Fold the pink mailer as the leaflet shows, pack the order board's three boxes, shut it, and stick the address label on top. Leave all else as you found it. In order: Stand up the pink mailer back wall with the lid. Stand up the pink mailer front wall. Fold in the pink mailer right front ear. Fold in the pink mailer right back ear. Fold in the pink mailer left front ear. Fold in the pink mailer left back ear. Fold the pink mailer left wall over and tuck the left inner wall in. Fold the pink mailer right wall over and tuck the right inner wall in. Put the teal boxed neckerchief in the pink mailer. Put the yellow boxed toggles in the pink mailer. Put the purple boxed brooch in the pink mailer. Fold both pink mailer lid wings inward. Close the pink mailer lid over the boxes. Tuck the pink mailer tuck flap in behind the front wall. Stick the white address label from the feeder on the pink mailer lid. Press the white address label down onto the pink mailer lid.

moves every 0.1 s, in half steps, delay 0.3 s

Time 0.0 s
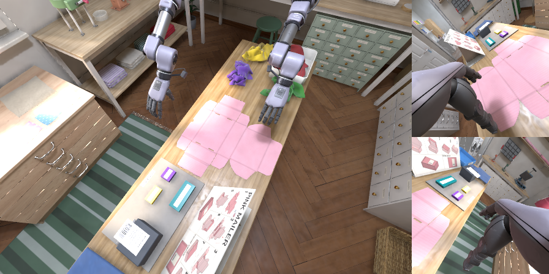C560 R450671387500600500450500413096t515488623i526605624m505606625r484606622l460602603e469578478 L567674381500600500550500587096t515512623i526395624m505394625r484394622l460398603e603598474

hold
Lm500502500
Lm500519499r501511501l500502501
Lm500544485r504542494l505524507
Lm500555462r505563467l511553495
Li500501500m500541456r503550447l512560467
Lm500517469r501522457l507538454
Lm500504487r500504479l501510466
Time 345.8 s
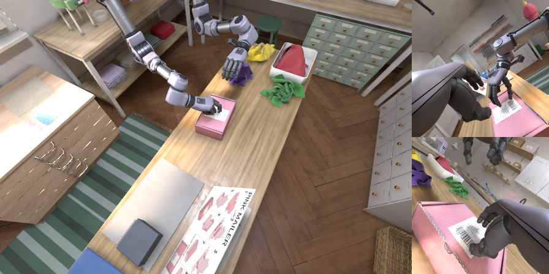C560 R505694397537593501593463503049t516515624i523580625m505579625r489540566l473537559e419651459 L524661425473582449539557572051t515486624i523421625m505420625r486420622l465420609e496653524

R500510503t497498501
R500506503t497497500
R496480502
R487452501
R461440496t500499500
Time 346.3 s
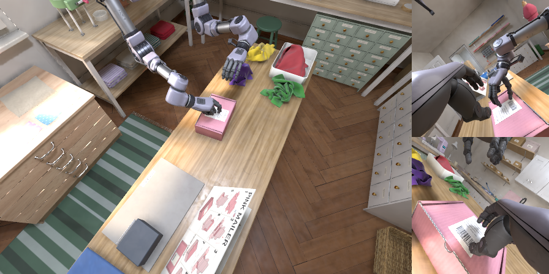C560 R505694397537593501593463503048t516516624i523580625m505579625r489540566l473537559e419651459 L524661425473582449539557572051t515486624i523421625m505420625r486420622l465420609e496653524

R435448494t501501500
R422454495
R422454495
R425454495
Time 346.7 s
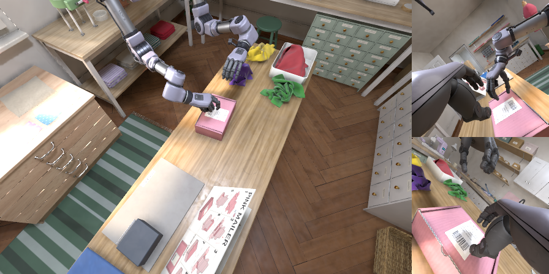C560 R501686397537593501593463503051t514513624i523580625m505579625r489540566l473537559e417652460 L524661425473582449539557572051t515486624i523421625m505420625r486420622l465420609e496653524

R423454493
R420454494
R428456494
R455474497
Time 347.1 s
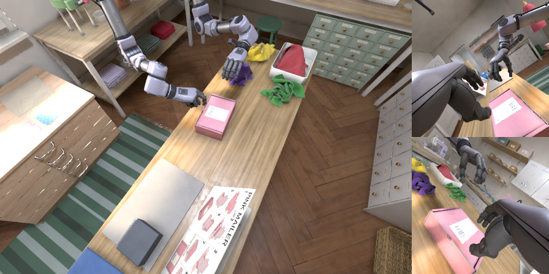C560 R484676396538593501593462503050t515514624i523580625m505579625r489540566l473537559e402656459 L524661425473582449539557572051t515486624i523421625m505420625r486420622l465420609e496653524

hold
R502498501
hold
R507502498
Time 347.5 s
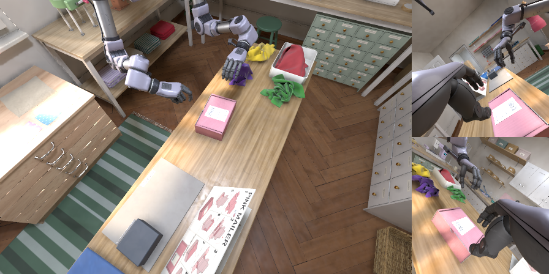C560 R470667395537593501593463503050t515514624i523580625m505579625r489540566l473537559e385655454 L523661425473582449538557572051t515486624i523421625m505420625r486420622l465420609e496653524

R540518497 L501496508
R578534498 L503490520
R599540500 L507488525
R598540498 L505488524
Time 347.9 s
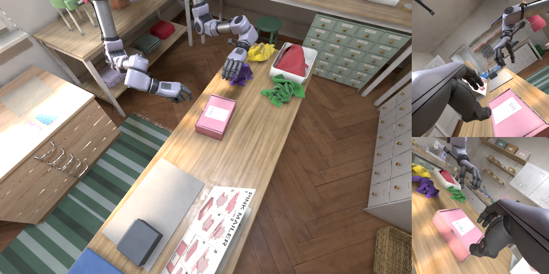C560 R470667395537593501593462503050t515514624i523580625m505579625r489540566l473537559e386655454 L524661425473582449538557572051t515486624i523421625m505420625r486420622l465420609e496653524

R597542496 L502490524
R598542498 L502488524
R600540499 L505488524
R594540497 L505490521
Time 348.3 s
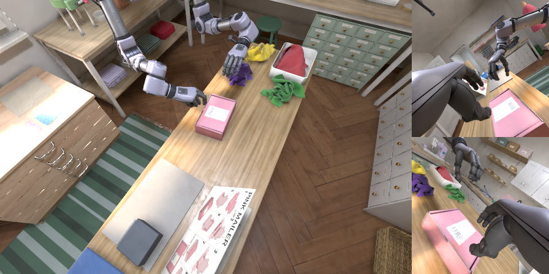C560 R489675395538593502593462503050t515514624i523580625m505579625r489540566l473537559e407654457 L524659430473582449539557572051t515486624i523421625m505420625r486420622l465420609e497654528

R568546495 L503494512
R540550492
R518548493 L497500500
R502538497
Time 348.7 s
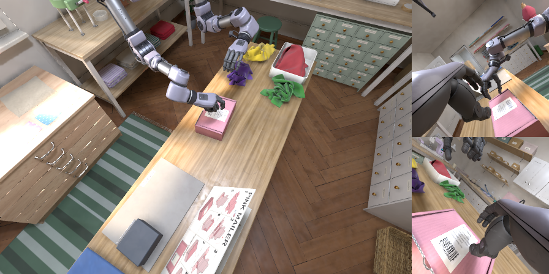C560 R512685394538593502593462504050t515514624i523580625m505579625r489540566l473537559e426646454 L526656435473582449539557572051t515486624i523421625m505420625r486420622l465420609e500655534

R497524500
R497508500
R499492502
R506478499t499498500
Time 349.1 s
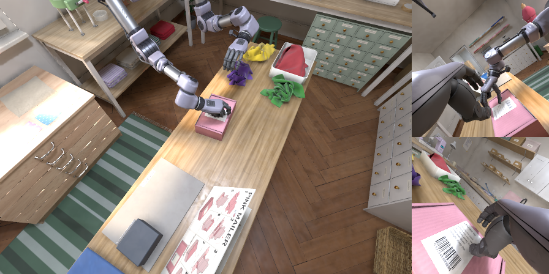C560 R516694393538593502593462503050t515515624i523580625m505579625r489540566l473537559e428644452 L525656435473582449539557572051t515486624i523421625m505420625r486420622l465420609e500655534

R540478482
R571492468
R555510476
R520524493
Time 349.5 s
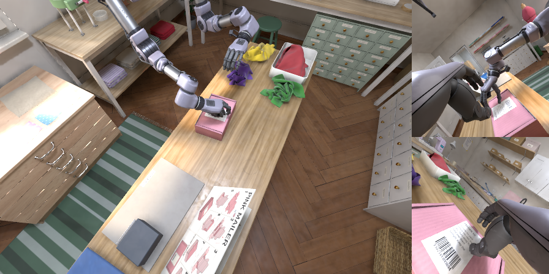C560 R516692393537593502593463503050t515515624i523580625m505579625r489540566l473537559e428644452 L525656436473582449538557572051t515486624i523421625m505420625r486420622l465420609e500655534

R498526503
R497506500
R499490502
R502476511t499498501
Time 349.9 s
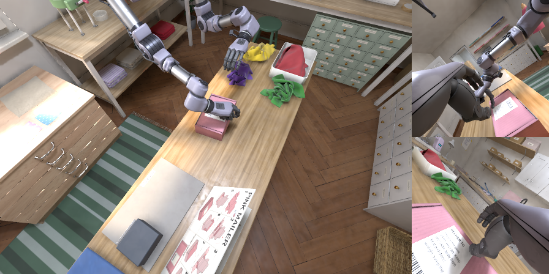C560 R527693388537593502593462503050t515515624i523580625m505579625r489540566l473537559e437634443 L525656435473582449539557572051t515486624i523421625m505420625r486420622l465420609e500655534

R519482551
R536498586
R529518568
R511528523
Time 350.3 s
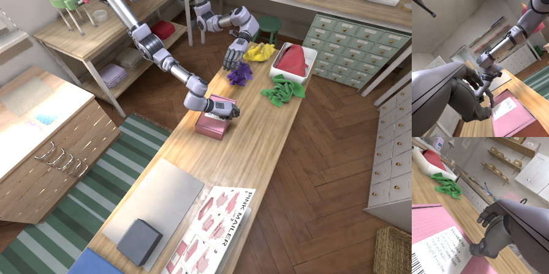C560 R526691389537593502593463503050t515514624i523580625m505579625r489540566l473537559e436635445 L525656435473582449538557572051t515486624i523421625m505420625r486420622l465420609e500655534

R500520497
R497508498
R498492503
R492478504t498497500
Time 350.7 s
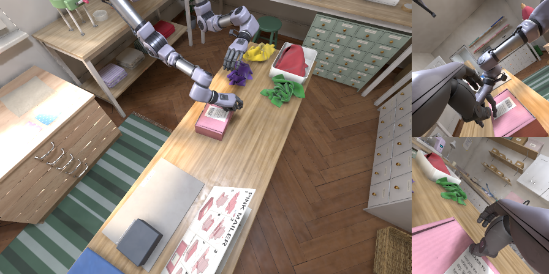C560 R532693401537593501593463503049t517516625i523580625m505579625r489540566l473537559e439638455 L525656435473582449539557572051t515486624i523421625m505420625r486420622l465420609e500655534

R461482513505494496500
R430500525509490494500t500499500
R442522522505492496500t500501500
R479530509t500501500
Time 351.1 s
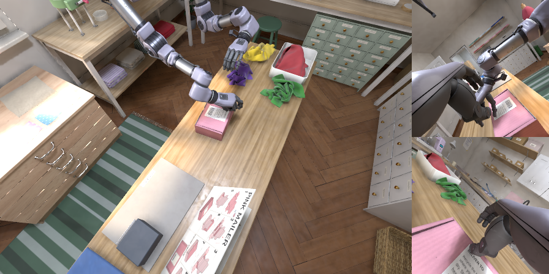C560 R531691402537593501593463503050t515514625i523580625m505579625r489540566l473537559e438639456 L525656435473582449539557572051t515486624i523421625m505420625r486420622l465420609e500655534

R501520498
R500510500
R499494504t498498500
R492478507501498498500
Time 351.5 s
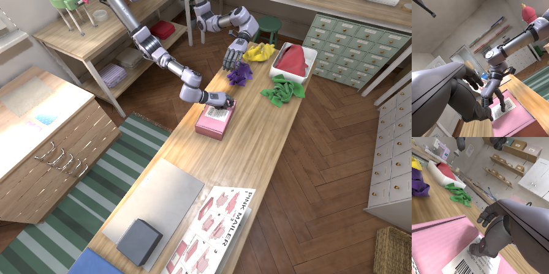C560 R521694406540592506591460506049t516515624i523580625m505579625r489540566l473537559e431646460 L525656436473582449538557572051t515486624i523421625m505420625r486420622l465420609e500655534

R461482516505496496500
R429500530507494498500
R441522526503498500500
R479528512496504502500
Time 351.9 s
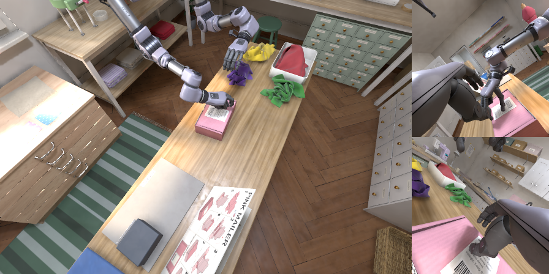C560 R521692406539592507591460507050t515515624i523580625m505579625r489540566l473537559e430646460 L525656436473582449539557572051t515486624i523421625m505420625r486420622l465420609e500655534

R503516500
R502506501500500500500
R499492502504496498500t499500500
R497472500505494496500
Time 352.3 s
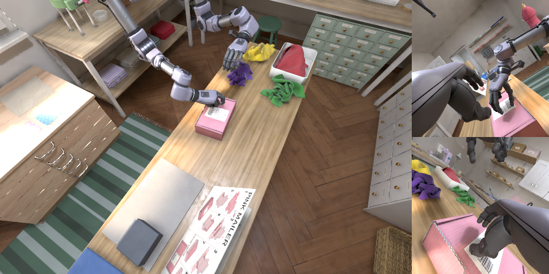C560 R510694410540591508591460507050t515514624i523580625m505579625r489540566l473537559e423651466 L525656436473582449538557572051t515486624i523421625m505420625r486420622l465420609e500655534

R482450494501498498500
R459438492496506502500
R427442481492510504500
R403448466491510506500
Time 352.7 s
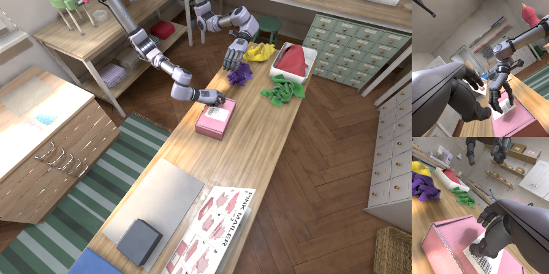C560 R510691410540591510591459508050t515515624i523580625m505579625r489540566l473537559e422651465 L525656436473582449538557572051t515486624i523421625m505420625r486420622l465420609e500655534

R391450455494508505500
R388448453
R391450455
R397454457
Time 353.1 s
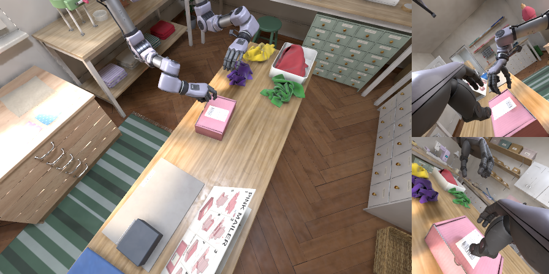C560 R496679406539592503592461505050t515515624i523580625m505579625r489540566l473537559e413655468 L525656436473582449539557572051t515486624i523421625m505420625r486420622l465420609e500655534

R437470474
R479490492
hold
R503502500
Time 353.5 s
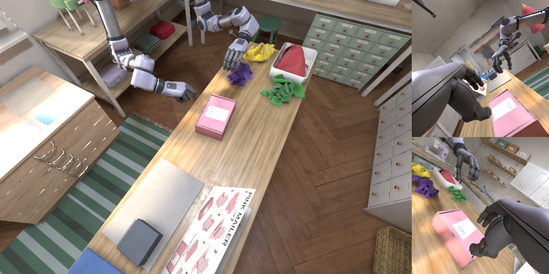C560 R473668396538593501593462503050t515515624i523580625m505579625r489540566l473537559e389656456 L525656435473582449538557572051t515486624i523421625m505420625r486420622l465420609e500655534

hold
hold
hold
hold
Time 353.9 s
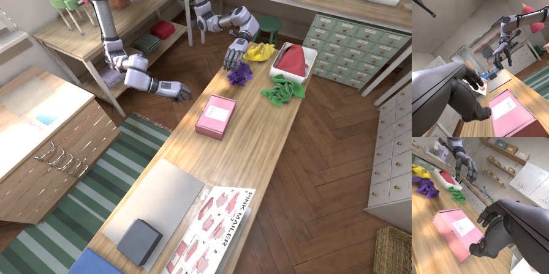C560 R470667395538593502593462503050t515514624i523580625m505579625r489540566l473537559e385655454 L525656435473582449539557572051t515486624i523421625m505420625r486420622l465420609e500655534

hold
hold
hold
hold
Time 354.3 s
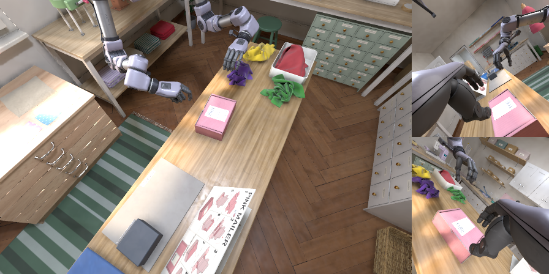C560 R470667395538593502593462503050t515514624i523580625m505579625r489540566l473537559e385655454 L525656435473582449539557572051t515486624i523421625m505420625r486420622l465420609e500655534

hold
hold
hold
hold
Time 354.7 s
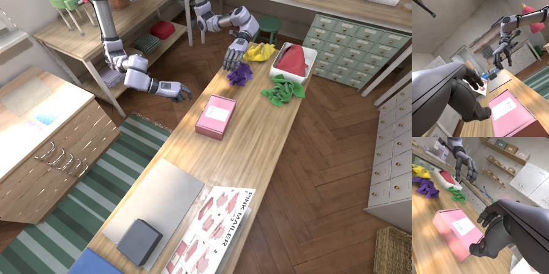C560 R470667395538593502593462503050t515514624i523580625m505579625r489540566l473537559e385655454 L525656435473582449539557572051t515486624i523421625m505420625r486420622l465420609e500655534

hold
hold
hold
hold
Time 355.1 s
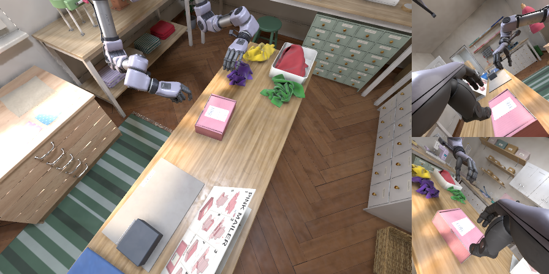C560 R470667395538593502593462503050t515514624i523580625m505579625r489540566l473537559e385655454 L525656435473582449539557572051t515486624i523421625m505420625r486420622l465420609e500655534

done
